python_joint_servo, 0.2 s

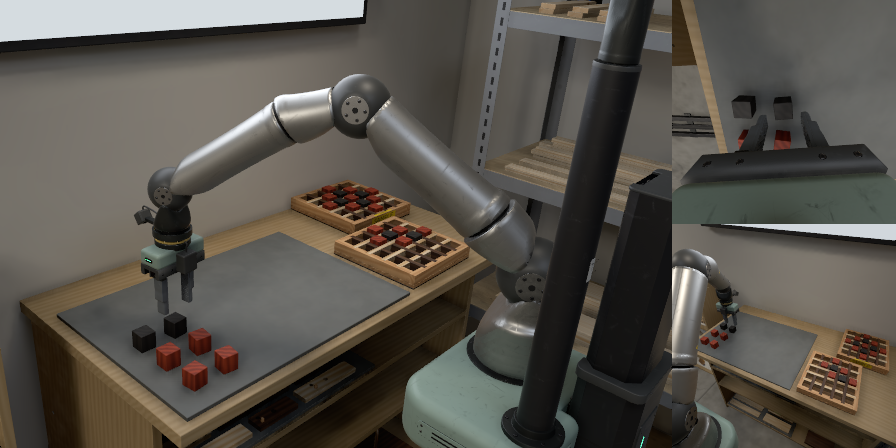R joints -25 47 8 78 -7 55 27, 577 308 880, 0 0 -100, 13 -99 0, 48. Torso joints 499. Camera -338 930 1530, 60 -69 -40, -74 -67 6
arm.servo_j([-0.436, 0.825, 0.138, 1.367, -0.126, 0.958, 0.472])
arm.gripper.move(0.048)
torso.move(0.499)

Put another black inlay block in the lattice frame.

arm.servo_j([-0.438, 0.850, 0.135, 1.363, -0.128, 0.938, 0.472])
